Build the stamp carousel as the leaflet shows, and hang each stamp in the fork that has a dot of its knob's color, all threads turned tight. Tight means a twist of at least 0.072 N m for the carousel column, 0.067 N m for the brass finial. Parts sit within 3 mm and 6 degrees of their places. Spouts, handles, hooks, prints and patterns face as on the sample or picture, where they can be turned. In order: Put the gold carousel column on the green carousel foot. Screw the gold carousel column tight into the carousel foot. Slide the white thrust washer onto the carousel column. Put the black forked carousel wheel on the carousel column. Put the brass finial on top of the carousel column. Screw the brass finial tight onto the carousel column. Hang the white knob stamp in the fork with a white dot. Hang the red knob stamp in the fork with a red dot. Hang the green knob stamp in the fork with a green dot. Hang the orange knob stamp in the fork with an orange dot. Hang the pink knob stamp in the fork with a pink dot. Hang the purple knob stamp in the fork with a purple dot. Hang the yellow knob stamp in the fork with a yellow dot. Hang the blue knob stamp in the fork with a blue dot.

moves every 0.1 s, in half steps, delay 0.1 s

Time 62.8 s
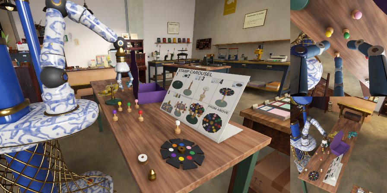C518 R467549451499600501572501431041t500471646i525514646m475514647e401443435

R548532385
R544532385
R543532383497502499500
R538530381
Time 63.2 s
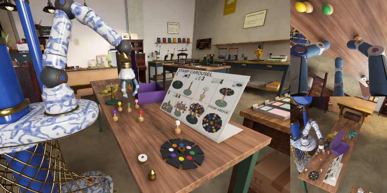C518 R476555427500600501572501430041t500471646i525514646m475514647e413445436

R535530379
R532528378
R531528379e577530477
R528528378
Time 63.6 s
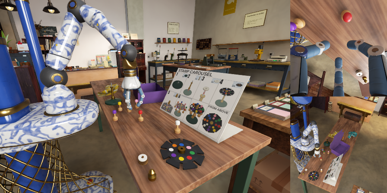C518 R484562402500600501571501430041t500471646i525514646m475514647e429451432

R525526377
R523526376
R521526376
R521526376
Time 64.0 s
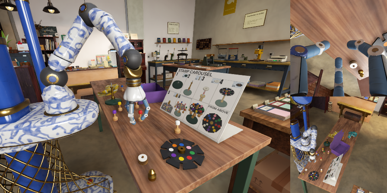C518 R489567376500600501571501430041t500471646i525514646m475514647e444458421

R522526378
R519524388e550548434
R517524404
R511526438
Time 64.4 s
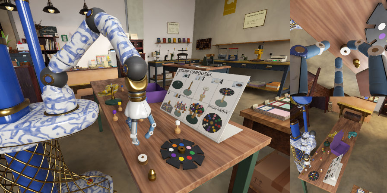C518 R493573352499600501572501430041t500471646i525514646m475514647e455468406

R506528470
R502518493
hold
hold
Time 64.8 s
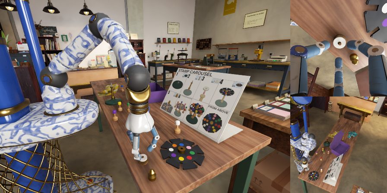C518 R494577346500600500571500430041t500471646i525514646m475514647e457471403

R500498500500502500500
hold
hold
R503516503
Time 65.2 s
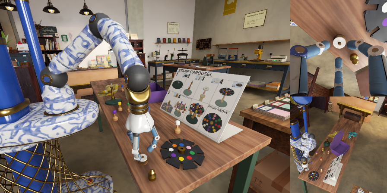C518 R494577346500600500571500429041t500471646i525514646m475514647e457471403

R504530505t500502500i499499500m502499500
R503536503i497499500m503498499
R501532502t500505499i493496498m508495497
R500520500t500499500i499500500m501499500
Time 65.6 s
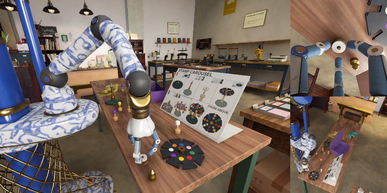C518 R495583346500600500571500429037t500473646i523513646m477513646e459474402

Rt500503499i497498499m504498499
Rt500499501i503502501m496502501
Rt500501501i500500501m500500501
Rt500502501i498499501m502499501
Rt500504501
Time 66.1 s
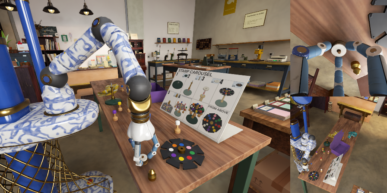C518 R495585346500600500571500429034t500474646i522512646m479512646e459475402

Rt500505500i496498500m504498500
Rt500505500i496498500m504498500
Rt500502499i498499499m502499499
Rt500505498i494496497m506497497
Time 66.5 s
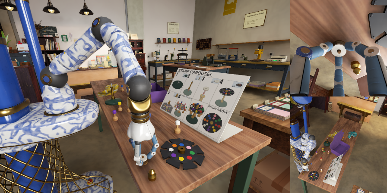C518 R495585346500600500571500429028t500478647i519511647m482511647e459475402

Rt500508496i490494495m510494495
Rt500509496i489493495m511494495
hold
Ri489493495
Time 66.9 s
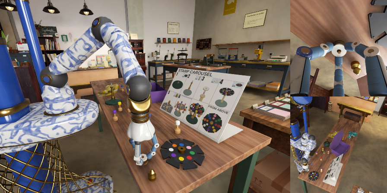C518 R495585346500600500571500429025t500479646i519511646m483510646e459475402

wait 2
R499484503
R498468511
R492458540
R482458571
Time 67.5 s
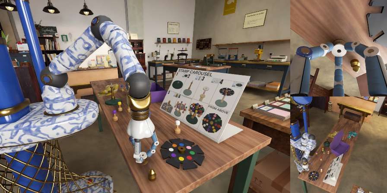C518 R495581348500600500571500429025t500479646i519511646m483510646e457471405

R474464600500498500500e457448572
R470470617
R469474625
R467474626
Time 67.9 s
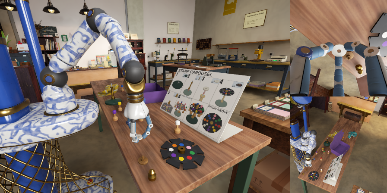C518 R489574369501600500572499430025t500479646i519511646m483510646e446459420

R466474624501498502500
R467474626t500507497m511496495
R466474624e425468555
R466474624e422472549
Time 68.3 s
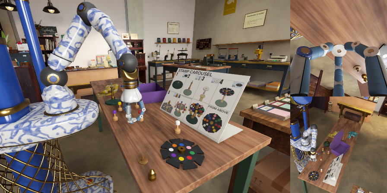C518 R482568395501600500572499431025t500479646i519511646m483510646e430451432

R464474625
R462474624
R460472620
R459472621
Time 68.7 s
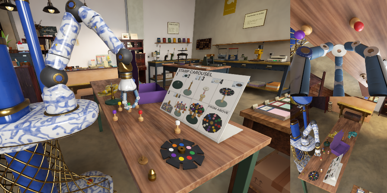C518 R474563421501600500572499431025t500479646i519511646m483510646e413446438

R454472620e433484504
R449470618e438488500
R446470615e444490494
R443468614503498501500e451492491
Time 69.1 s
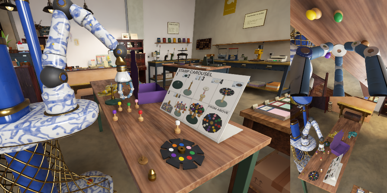C518 R464557445501600499572499431025t500479646i519511646m483510646e400443438

R441468615
R439466614i488494494m510496496
R437466610
R437466610
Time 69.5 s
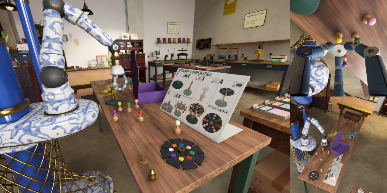C518 R452550469501600499572499431025t500479646i519511646m483510646e391442437

R435466611
R436468608
R446476594e469516537
R458488574
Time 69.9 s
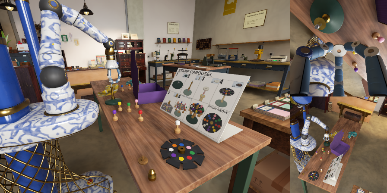C518 R439543491501600499572499431026t500479646i518511646m483510646e385444443

R473508547
R489522521
R498518505
R500508500
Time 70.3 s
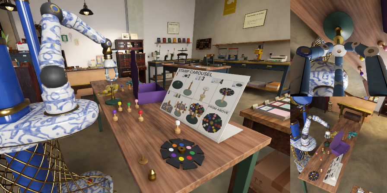C518 R434545500500600500572500431026t500479646i518511646m483510646e383447448

hold
hold
R500506500
R499512498
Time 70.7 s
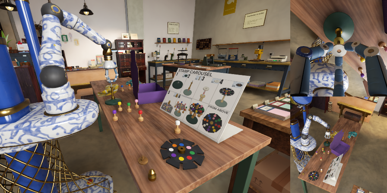C518 R434546500500600500573500431026t500479646i518511646m483510646e383447448

R499514498
R500510500
R500506500
hold
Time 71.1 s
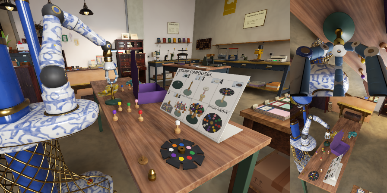C518 R434548500500600500573500431026t500479646i518511646m483510646e383447449

hold
hold
R500504500
R500508500
R500510500
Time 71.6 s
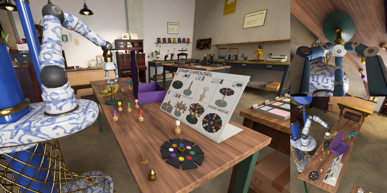C518 R433549500500600500573500431026t500479646i518511646m483510646e383448449

R500510500
hold
hold
hold
